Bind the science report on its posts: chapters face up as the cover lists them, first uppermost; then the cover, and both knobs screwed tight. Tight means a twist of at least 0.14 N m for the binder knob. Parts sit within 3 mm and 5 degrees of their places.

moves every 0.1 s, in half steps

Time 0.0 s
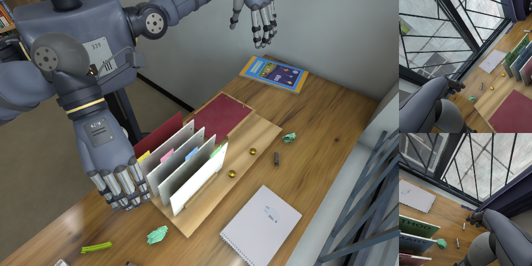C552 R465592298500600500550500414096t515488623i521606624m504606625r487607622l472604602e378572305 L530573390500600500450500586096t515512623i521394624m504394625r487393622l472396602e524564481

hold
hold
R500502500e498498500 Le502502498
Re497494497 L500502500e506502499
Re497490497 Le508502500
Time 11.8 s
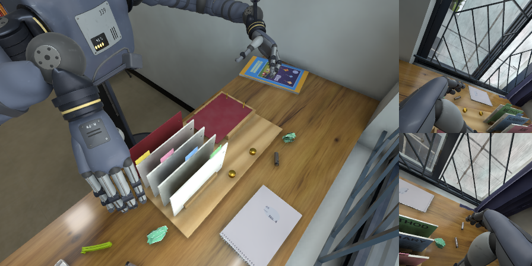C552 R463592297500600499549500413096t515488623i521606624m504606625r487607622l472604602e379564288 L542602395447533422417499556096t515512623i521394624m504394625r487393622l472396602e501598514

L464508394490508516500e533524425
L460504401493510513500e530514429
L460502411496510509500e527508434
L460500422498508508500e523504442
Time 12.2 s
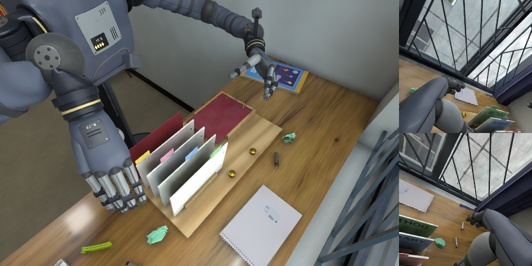C552 R463592297500600500549500413096t515488623i521606624m504606625r487607622l472604602e379564288 L534603374438524425422494563096t515512623i521394624m504394625r487393622l472396602e509602498

L462498432499508506500e519500449
L467498446499508506500e516496456
L473498457499506504500
L478496469500504502500
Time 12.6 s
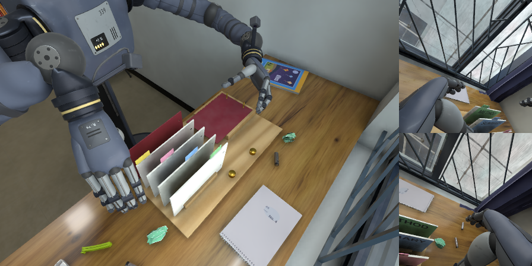C552 R463592297500600500549500413096t515488623i521606624m504606625r487607622l472604602e379564288 L527602362433521428426492567096t515512623i521394624m504394625r487393622l472396602e512602488

L486498481
L494500490
L498500498
hold
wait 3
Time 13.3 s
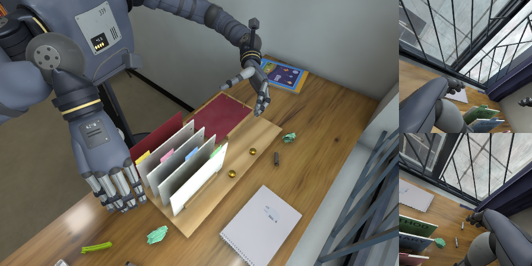C552 R463592297500600500549500413096t515488623i521606624m504606625r487607622l472604602e379564288 L526602360433521429426492567096t515512623i521394624m504394625r487393622l472396602e513602486

Li501500500r500507501l500501500
Li502500500m501500500r500533498l502518507
Lm502500500r502561474l505549500
Li502500500r502553453l507562474
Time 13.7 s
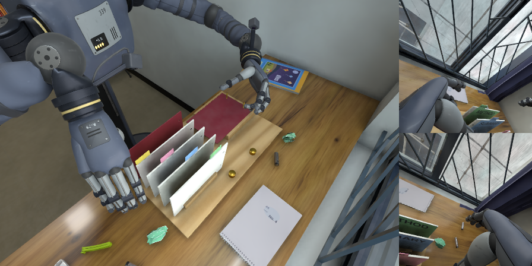C552 R463592297500600500549500413096t515488623i521606624m504606625r487607622l472604602e379564288 L526602360433521429426492567096t515512623i523394624m505394625r487446607l474434607e513602486

Lr504528453l505542454
Lr502506474
Lr500501492l500499483
Lr500500495l501499493
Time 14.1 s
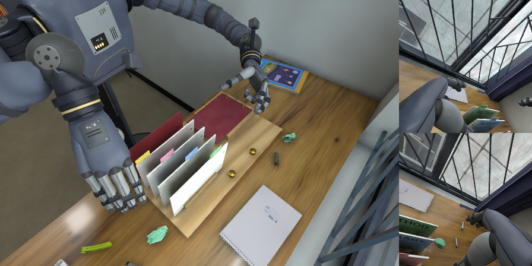C552 R463592297500600500549500413096t515488623i521606624m504606625r487607622l472604602e379564288 L526602360433521429426492567096t515512623i524395624m506394625r490460570l478461563e513602486

R496500499498496500500 L498506498t500493501i500510501m500508500
R487498495497486497500 L493518494t500488501i500515501m500512500
R479498491495476495500 L490526492t500488501i500513500m500512500r500500499
R477498491495472493500 L490528492t500488500i500511500m500512500
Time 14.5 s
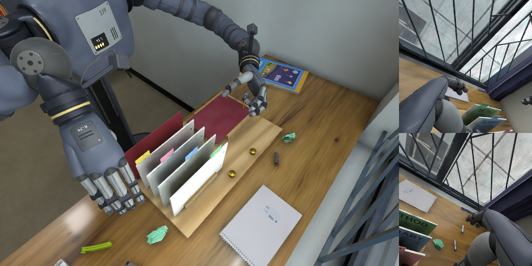C552 R461591295503600497560496420096t515488623i521606624m504606625r487607622l472604602e373565288 L525606359433521429426492567076t515500624i524410625m506407625r490460567l479461560e512604485

R478498489495472493500 L490528492t500487500i500512500m500512500
R478498489495472495500 L490530492t500488500i500512500m500512500e495510493
R477498491495472495500 L492530492t500488500i500512500m500512500
R477498491495472495500 L492530492500502500500t500489500i500512500m501512500
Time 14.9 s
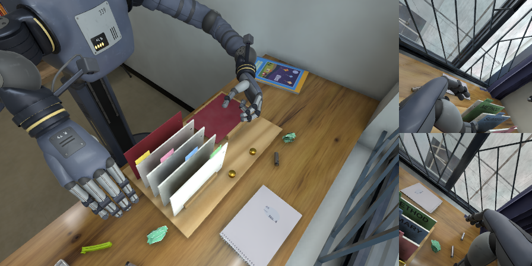C552 R456591293508600495575490434096t515488623i521606624m504606625r487607622l472604602e359564291 L523613357433521429426492567045t515485624i524426625m506422625r490460566l479461560e511606484

R476496489493472492500 L490530490t500490500i500512500m501512500
R476498489493472492500 L490528490t500491500i500506500m500512500
R478498489495474495500 L490528492t500490500i500506500m500505500
R480498489495474495500 L490530492t500494500m500506500
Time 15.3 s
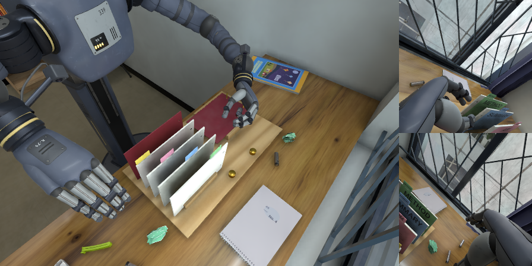C552 R452590290514599492586484451096t515488623i521606624m504606625r487607622l472604602e346564297 L521619355432521429427492568022t515473625i524436626m506434625r490460566l479461560e509611481

R483498492497480495500 L490530490t500496500
R491500496498490498500 L488528489t500498499i499502499m500502499
L485522486t501491497i499505498m500504498r500499498l500500498
L485522484t500498500i500501500m500501500r500500499l499500500
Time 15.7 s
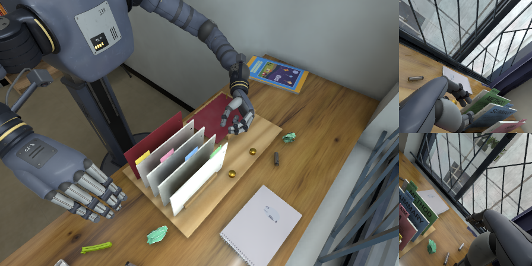C552 R450590289516598492589482458096t515488623i521606624m504606625r487607622l472604602e342563300 L518624352432521429427492568011t516466623i523440624m507439624r490460565l479461559e507614479

L482520482t500495499i500502500m500503499r500500499l500500499
L480516481t501491497i499504499m499505498r500500497l500499498
L478512481t500502501i500498501m500498501r500500501l501500501
L478512481t499506502
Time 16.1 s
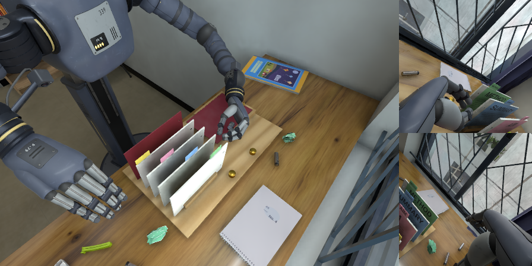C552 R450590289516598492589482458096t515488623i521606624m504606625r487607622l472604602e342563299 L514628348432521429427492568008t516464623i523440625m506440624r490460565l479461559e506616476

L483510484i501496501l500500502
L492506492
hold
hold
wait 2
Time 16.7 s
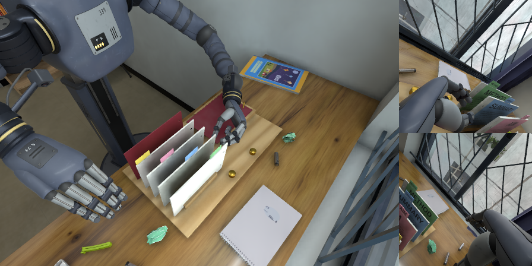C552 R450590289516598492589482458096t515488623i521606624m504606625r487607622l472604602e342563299 L512629346432521429427492568016t515469624i524438625m507438625r490460566l479461560e506617474

L490502490e508494493
L480506479e506494483
L477510476
L478508479500502500500t500496500i500504500m500505500
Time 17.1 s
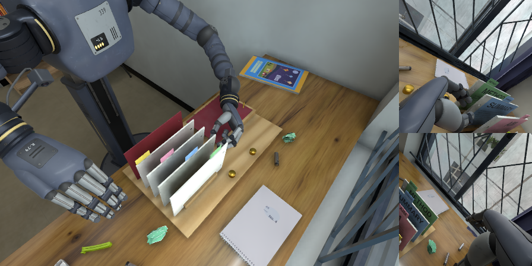C552 R450590289516598492589482458096t515488623i521606624m504606625r487607622l472604602e342563299 L509630343432521429427492568016t515469624i524438625m507438625r490460566l479461560e506616471

L487506487t500495500i500505500
Lt500495500i500505500m500506500
Lt500495500i500506500m500506500
Lt500496500i500505500m500506500
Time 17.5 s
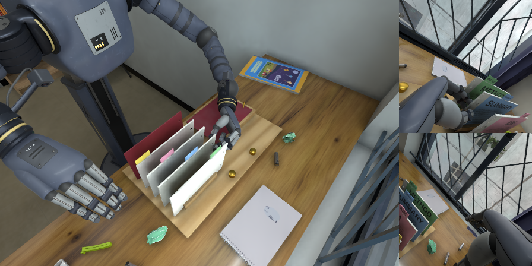C552 R450590289516598492589482458096t515488623i521606624m504606625r487607622l472604602e342563299 L507631341432521430427492568004t515463624i524444626m507444626r490460566l479461560e506617469

Lt500496500i500506500m500505500
Lt501492497i499504498m499504497r500500499
Lt503475489i497511495m499511493r500500497l500500498
Lt506461478i495517490m498518488
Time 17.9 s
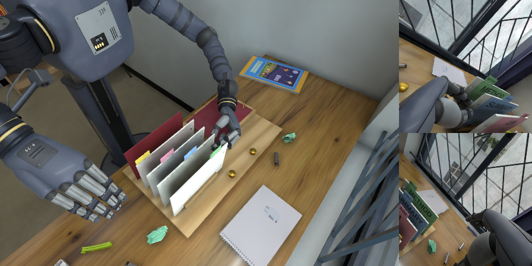C552 R450591289516598492589482458096t515488623i521606624m504606625r487607622l472604602e342563299 L507631341432521430427492568000t515461624i524447625m507447625r490460565l478461559e506617470

Lt506460475i495520489m498520487r500500497l501500497
Lt506460475i494520489m497521487r500500497
Lt506460476r500500497l501499498
Li495521489r500500497l500500498
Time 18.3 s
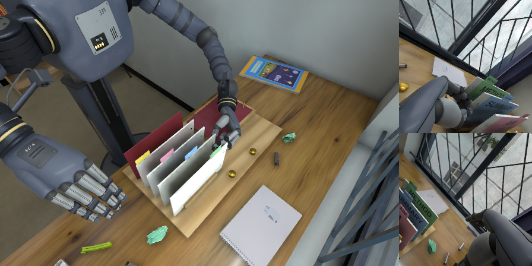C552 R450590289516598492589482458096t515488623i521606624m504606625r487607622l472604602e342563299 L507631341432521430427492568000t515460624i524448625m506447625r490460561l479460556e506617470

Li494520490r500500497l500500498
L500496500
L507476506497500503500r500499498l500499498
L515454514494500507500
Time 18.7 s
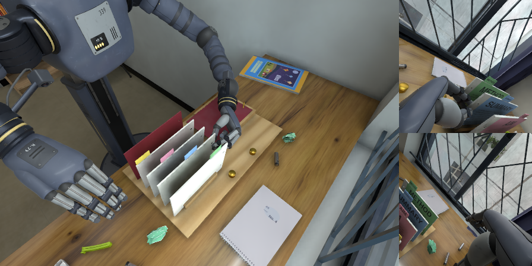C552 R450591289516598492589482458096t515488623i521606624m504606625r487607622l472604602e342563299 L508629341432520430427492568000t515460624i524448625m506447625r491460558l479460554e506616470

L529444527494500507500
L542448540494500507500i494521489r499499498l500499498
L568460564497500505500
L584476582501502504500
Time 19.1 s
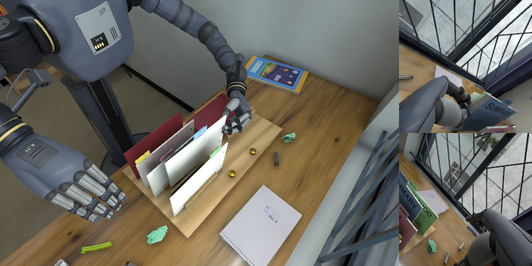C552 R450591289516598492589482458096t515488623i521606624m504606625r487607622l472604602e342563299 L517619350431514429427491568000t515460624i524448625m506447625r490459556l478458551e507614477

L594480592r500498499e502484554
L596482593502500502500e506480548
L598480593501500504500e505478542
L592484592505500507500
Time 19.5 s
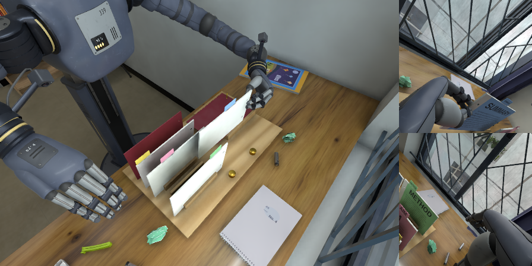C552 R450591289516598492589482458096t515488623i521606624m504606625r487607622l472604602e342563299 L537615371431514429428488568000t515460624i524448625m506447625r490457555l478458551e508610488

L572492583517500516500
L546502570531500527500
L518512549538500533500
L497518532539500535500
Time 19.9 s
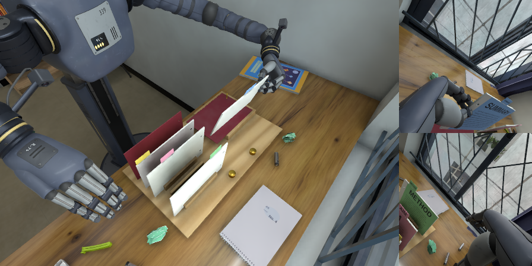C552 R450590289516598492589482458096t515488623i521606624m504606625r487607622l472604602e342563299 L547615387429514432432463563000t515460624i524448625m506447625r490457555l478458551e510602495

L487520524541500536500
L487520522541500536500
L487520522541500536500
L487520522541498538500
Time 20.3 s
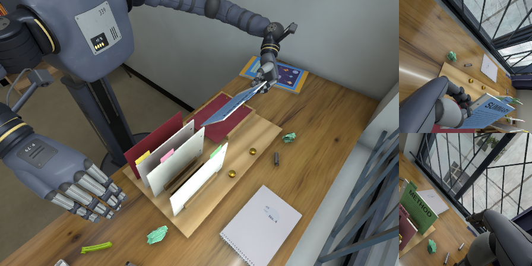C552 R450590289516598492589482458096t515488623i521606624m504606625r487607622l472604602e342563299 L544619392425513435447430547000t515460624i524448625m506447625r490457555l478458551e513595495

L485518523541498536500e515474489
L485520523541500536500e516476481
L487520522541500536500
L485520521539500537500
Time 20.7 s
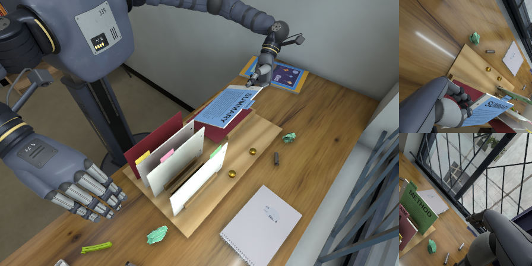C552 R450590289516598492589482458096t515488623i521606624m504606625r487607622l472604602e342563299 L541623397422511438470407522000t515460624i524448625m506447625r490457555l478458551e516590492

L487520522539500535500
L487520522538500533500
L490530516529500525500
L492536508517500516500
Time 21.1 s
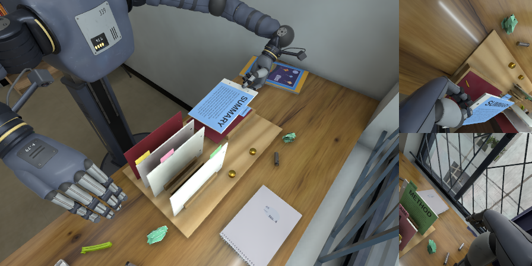C552 R450590289516598492589482458096t515488623i521606624m504606625r487607622l472604602e342563299 L538628401420507440493400497000t515460624i524448625m506447625r490457555l478458551e518590487

L497524505508500508500
L500508502
hold
Lt507460476m498520488
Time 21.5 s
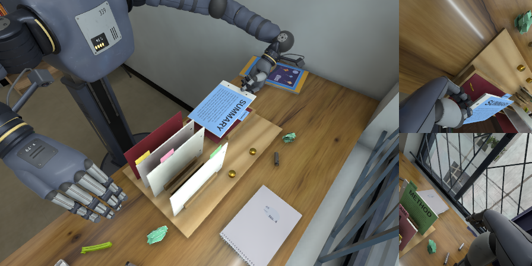C552 R450590289516598492589482458096t515488623i521606624m504606625r487607622l472604602e342563299 L538632402420507440497400493000t515460624i524448625m506447625r490457555l478458551e518591485

L498500500500502500500
L498510498503504495500
L498520498509504486500
L497520497515504477500
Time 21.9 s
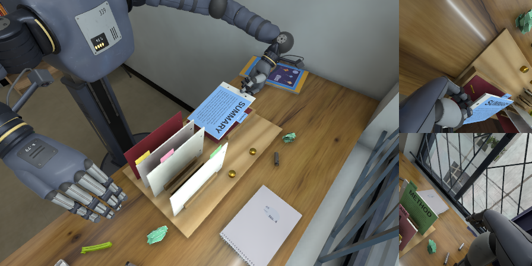C552 R450590289516598492589482458096t515488623i521606624m504606625r487607622l472604602e342563299 L537634401419513442492401489000t515460624i524448625m506447625r490457555l478458551e518591485

L498514498516502473500
L498510498516500473500e507476508
L498508498515500477500
hold
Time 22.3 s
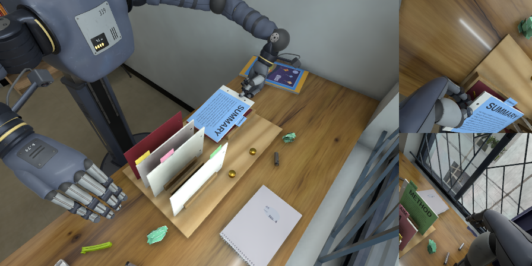C552 R450590289516598492589482458096t515488623i521606624m504606625r487607622l472604602e342563299 L537638401423535446474406477000t515459624i524447625m506447625r490457555l478458551e519586486

L498502500503500497500
hold
hold
L500504502498498502500
